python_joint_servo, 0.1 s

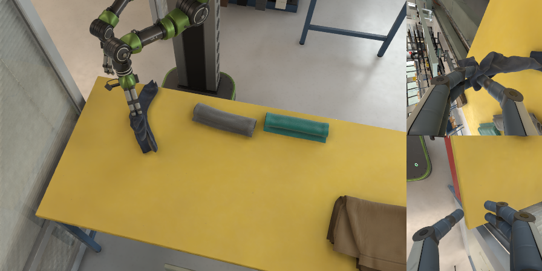R joints 18 -22 101 -5 -94 -17, 321 -289 871, 41 0 -91, 91 0 41, 34, tips 0 -26 145, 12 25 146, -12 25 147. L joints -35 26 76 -14 -96 64, 644 -20 1096, 70 42 -57, -50 -29 -82, 0, tips 0 10 145, 12 -5 147, -12 -6 147. Torso joints 829. Base. Camera 1323 444 2328, -45 -14 -88, -24 97 -3
right.servo_j([0.309, -0.384, 1.757, -0.079, -1.638, -0.302])
right.gripper.move(0.034)
right.move_thumb(0.000, -0.026, 0.145)
right.move_index(0.012, 0.025, 0.146)
right.move_middle(-0.012, 0.025, 0.147)
left.servo_j([-0.619, 0.452, 1.325, -0.245, -1.671, 1.115])
left.gripper.move(0.000)
left.move_thumb(0.000, 0.010, 0.145)
left.move_index(0.012, -0.005, 0.147)
left.move_middle(-0.012, -0.006, 0.147)
torso.move(0.829)
base.move(0.000, 0.000, 0.000)

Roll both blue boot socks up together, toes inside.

right.move_index(0.012, 0.024, 0.146)
right.move_middle(-0.012, 0.025, 0.146)
left.servo_j([-0.646, 0.428, 1.314, -0.216, -1.652, 1.145])
left.move_thumb(0.000, -0.007, 0.137)
left.move_index(0.012, 0.008, 0.140)
left.move_middle(-0.012, 0.008, 0.141)
